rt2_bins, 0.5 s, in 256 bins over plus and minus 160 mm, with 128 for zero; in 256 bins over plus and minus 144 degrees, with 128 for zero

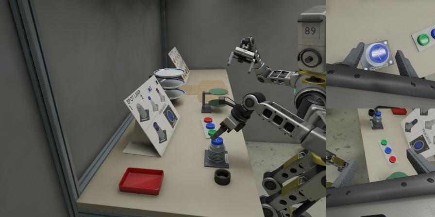R 400 -89 291, 3 84 -54, 92 19 35, 110. L 374 405 130, 61 -10 -79, -15 -99 0, 70. Base. Camera 163 1233 602, 45 -80 -39, -88 -47 -5

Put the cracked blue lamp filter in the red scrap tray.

0 128 128 128 128 128 128 0 128 128 109 128 128 128 105 128 128 128
